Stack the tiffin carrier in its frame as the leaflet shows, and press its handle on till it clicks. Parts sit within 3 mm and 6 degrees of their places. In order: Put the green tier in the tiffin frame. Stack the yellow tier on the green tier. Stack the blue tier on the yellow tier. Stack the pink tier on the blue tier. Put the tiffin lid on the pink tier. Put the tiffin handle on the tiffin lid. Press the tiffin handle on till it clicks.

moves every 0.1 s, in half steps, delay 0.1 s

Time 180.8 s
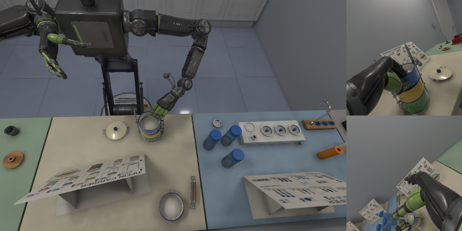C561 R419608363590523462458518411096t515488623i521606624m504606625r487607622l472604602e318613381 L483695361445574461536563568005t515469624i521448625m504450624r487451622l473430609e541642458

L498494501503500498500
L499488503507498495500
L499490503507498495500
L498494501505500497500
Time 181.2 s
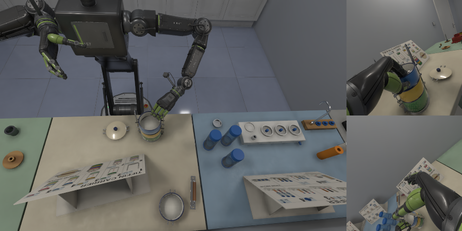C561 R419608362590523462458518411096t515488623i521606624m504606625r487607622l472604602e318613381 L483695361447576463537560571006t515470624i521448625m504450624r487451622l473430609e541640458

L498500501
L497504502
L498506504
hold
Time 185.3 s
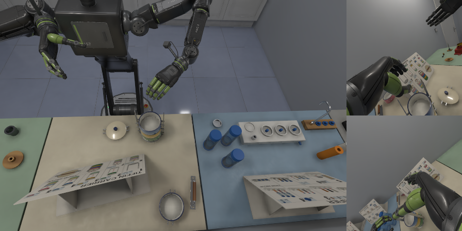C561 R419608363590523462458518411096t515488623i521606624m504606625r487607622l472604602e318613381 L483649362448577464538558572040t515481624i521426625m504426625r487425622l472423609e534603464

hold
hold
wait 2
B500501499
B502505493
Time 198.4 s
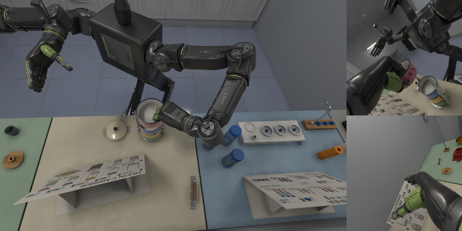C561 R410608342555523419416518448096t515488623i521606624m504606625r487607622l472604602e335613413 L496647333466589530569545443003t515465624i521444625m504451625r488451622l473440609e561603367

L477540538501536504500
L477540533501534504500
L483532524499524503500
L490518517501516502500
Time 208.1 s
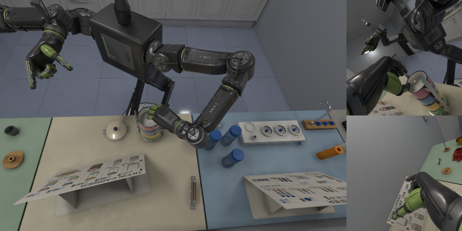C561 R410608343555523420416518448072t515488623i515606624m506543575r490540566l478539560e335613413 L491661339462586535567552447029t515476624i521431625m504432625r488430622l472429609e562608365

L503454476506464505500
L503456473506464505500
L504456471505464507500
L504456471505464507500
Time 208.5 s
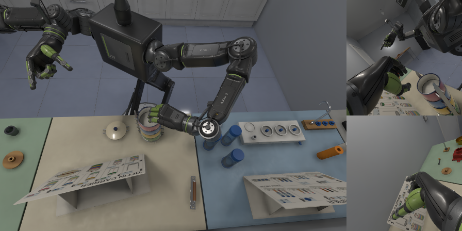C561 R410608342555523419416518448072t515488623i515606624m506543575r490540566l478539560e335613413 L492651333450583527577556469029t515476624i521431625m504432625r488430622l472429609e563601373

L503458469505464507500
L503460466503464508500
L503462466502464506500
L503462466502464506500
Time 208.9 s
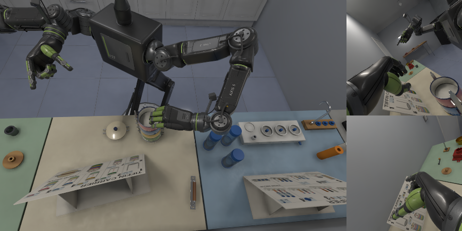C561 R410608342555523420416518448072t515488623i515606624m506543575r490540566l478539560e335613413 L492642325440579514579561492029t515476624i521431625m504432625r488430622l472429609e563597379

L501462466503464508500
L499464464501464509500
L501466463500464507500
L502468464500464507500
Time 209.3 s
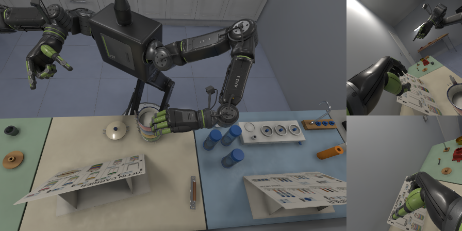C561 R410608342555523419416518448072t515488623i515606624m506543575r490540566l478539560e335613413 L492634316435576499575565514029t515476624i521431625m504432625r488430622l472429609e562594385

L502468464498464508500
L501468463498464508500
L500468461498464508500
L500470458498464508500
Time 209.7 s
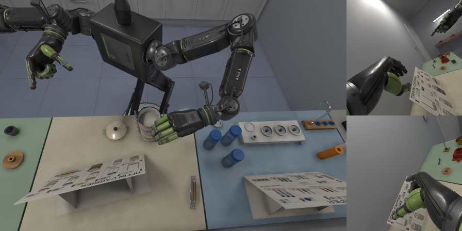C561 R410608342555523419416518448072t515488623i515606624m506543575r490540566l478539560e335613413 L493628306433572481565569533029t515476624i521431625m504432625r488430622l472429609e562593390

L500474458498464508500
L500478458496464508500
L499484457496462508500
L501494456496462508500
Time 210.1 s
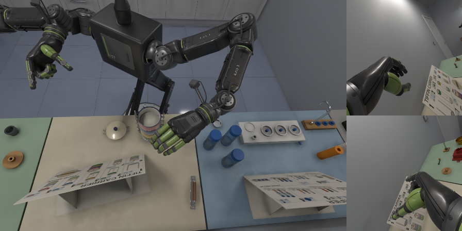C561 R410608342555523419416518448072t515488623i515606624m506543575r490540566l478539560e335613413 L493623296437568463550572548029t515476624i521431625m504432625r488430622l472429609e563594392

L502508457496464508500
L503522466496466505500
L499532481498470504500
L494532492497474502500
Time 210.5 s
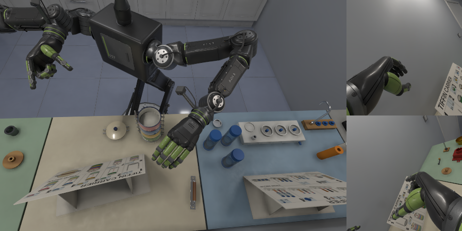C561 R410608342555523420416518448072t515488623i515606624m506543575r490540566l478539560e335613413 L494624286446564445532576557029t515476624i521431625m504432625r488430622l472429609e570609388

L493526497497480502500
L496516501497484502500
L497508502
L498500504497496499500
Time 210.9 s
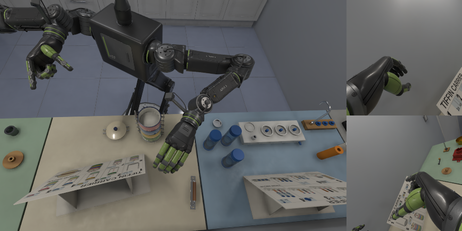C561 R410608342555523420416518448072t515488623i515606624m506543575r490540566l478539560e335613413 L494631284454562436521577560029t515476624i521431625m504432625r488430622l472429609e574629383

hold
L499496503500500500500
L499498503
hold
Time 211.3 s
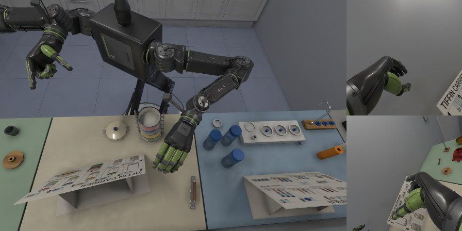C561 R410608342555523419416518448072t515488623i515606624m506543575r490540566l478539560e335613413 L494631284455561435520578559029t515476624i521431625m504432625r488430622l472429609e574631382

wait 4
L501496504
hold
hold
hold
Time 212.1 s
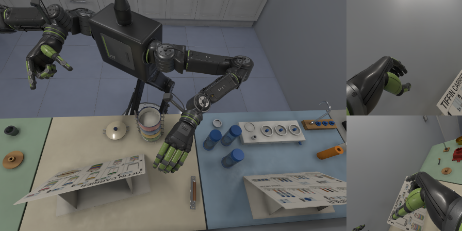C561 R410608342555523419416518448072t515488623i515606624m506543575r490540566l478539560e335613413 L494631284455561435520578559029t515476624i521431625m504432625r488430622l472429609e574630383

B500500503
B501499509
B502498518
B503497527
B503496536
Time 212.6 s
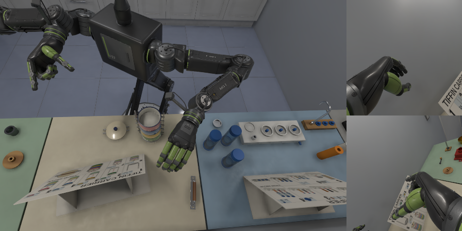C561 R412608341557523421418518446072t515488623i515606624m506543575r490540566l478539560e335613410 L497631285456561434519578560029t515476624i521431625m504432625r488430622l472429609e575630386

B504495543
B505494551
B506493557
B507492564
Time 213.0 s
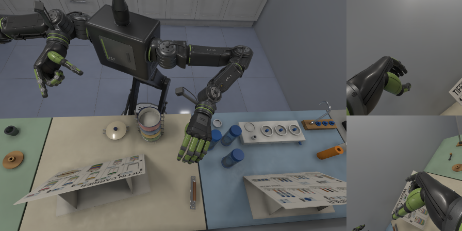C561 R421608336566523429425518436072t515488623i515606624m506543575r490540566l478539560e336613395 L513631291465561429511578562029t515476624i521431625m504432625r488430622l472429609e577630401

B507492569
B508492574
B508491578
B508491580
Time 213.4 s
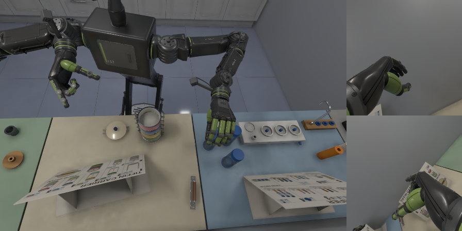C561 R437608330579523444440518422072t515488623i515606624m506543575r490540566l478539560e342613370 L536631305480561423498578563029t515476624i521431625m504432625r488430622l472429609e577630425

B508491582
B509490583
B509490583
B509491583
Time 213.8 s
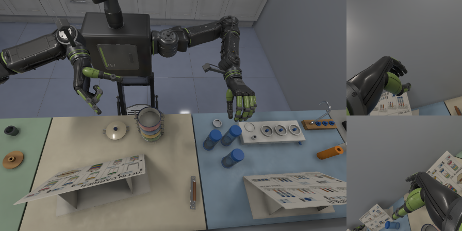C561 R457608328591523465460518410072t515488623i515606624m506543575r490540566l478539560e356613344 L560631327499561421483578560029t515476624i521431625m504432625r488430622l472429609e570630454

B508491580
B508491578
B508492573
B507492569
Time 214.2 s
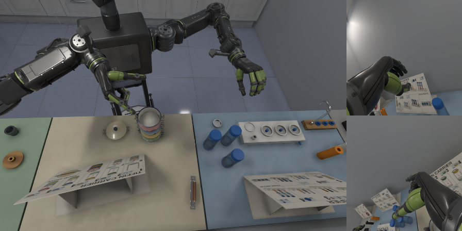C561 R478608330597523487483518403072t515488623i515606624m506543575r490540566l478539560e375613322 L577631354518561423469578555029t515476624i521431625m504432625r488430622l472429609e557630480

B506492564
B506493558
B506494551
B505495544
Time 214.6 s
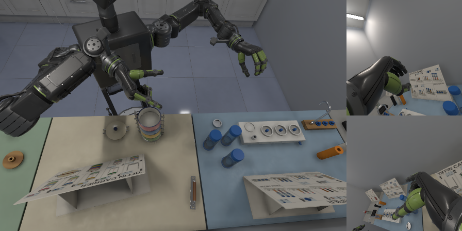C561 R493608336597523506502518402072t515488623i515606624m506543575r490540566l478539560e394613308 L586631379533561428459578548029t515476624i521431625m504432625r488430622l472429609e542630498

B503496536
B502497528
B502498519
B501499510
